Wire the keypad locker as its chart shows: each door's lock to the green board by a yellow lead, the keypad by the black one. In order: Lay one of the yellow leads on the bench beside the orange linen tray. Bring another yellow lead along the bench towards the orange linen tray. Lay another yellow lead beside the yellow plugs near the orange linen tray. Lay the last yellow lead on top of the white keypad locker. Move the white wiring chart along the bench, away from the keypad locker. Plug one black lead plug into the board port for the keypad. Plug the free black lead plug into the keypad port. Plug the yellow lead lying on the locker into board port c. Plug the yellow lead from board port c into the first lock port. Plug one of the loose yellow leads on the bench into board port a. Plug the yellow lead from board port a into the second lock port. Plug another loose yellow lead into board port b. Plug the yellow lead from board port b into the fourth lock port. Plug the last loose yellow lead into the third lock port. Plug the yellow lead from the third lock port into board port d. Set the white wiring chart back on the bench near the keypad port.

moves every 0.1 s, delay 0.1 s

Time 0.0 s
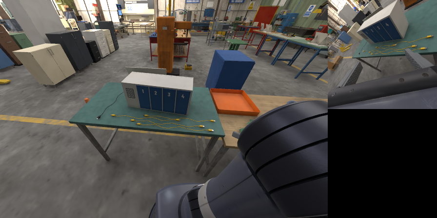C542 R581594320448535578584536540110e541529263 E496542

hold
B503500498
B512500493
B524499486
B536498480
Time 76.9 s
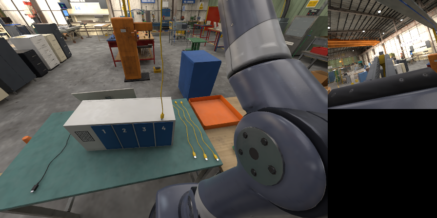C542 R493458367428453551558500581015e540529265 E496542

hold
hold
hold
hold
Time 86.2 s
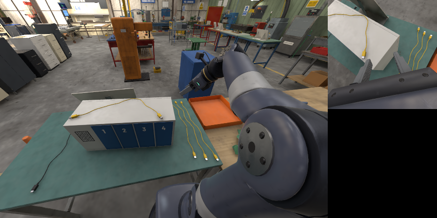C542 R525575366445576535554500584056e540529264 E496542

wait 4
R500500499
hold
R500500500
hold
R500500500
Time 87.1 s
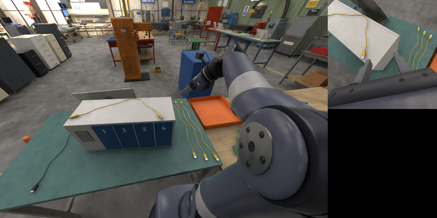C542 R525575367445576535554500584056e540529264 E496542

hold
E502500
E515499
E541496
E574493
E605490
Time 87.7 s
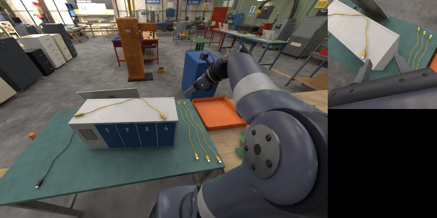C542 R533575365448576538558500581056e542529262 E499542

E630488
E645486
R500500500499500500500 E649486
E641487
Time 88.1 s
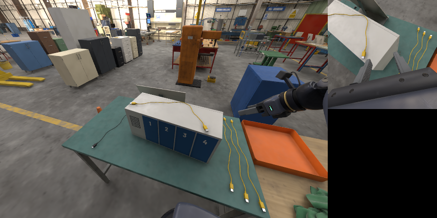C539 R595576334473576559591500542056e553530239 E528539

E621489
E594491
E558494
hold
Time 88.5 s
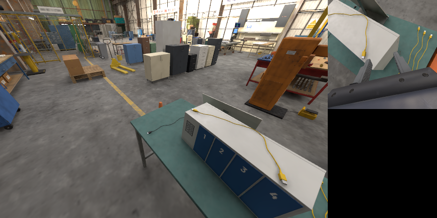C536 R637578270507577564599500488056e552531212 E560536

hold
hold
hold
hold
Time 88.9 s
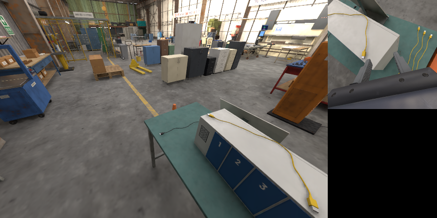C535 R641578257514577563598500478056e550532207 E566535

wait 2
E488502
E464505
E432510
E400514
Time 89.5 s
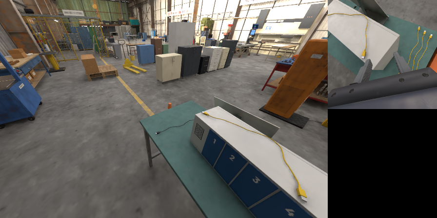C536 R638578268508577564599500487056e551531211 E561536

E374518
E359520
E355520
E363519
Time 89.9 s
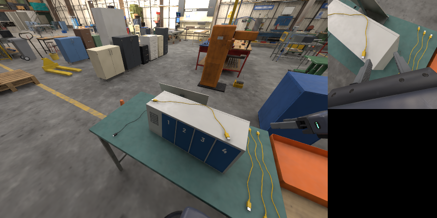C541 R600576330475577559592500539056e554530237 E531540

E383516
E414512
E450507
hold
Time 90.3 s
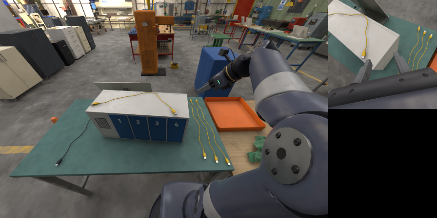C544 R542575364450577541564500577056e544528260 E503544

hold
hold
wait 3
R501499499
R501494499e500494499
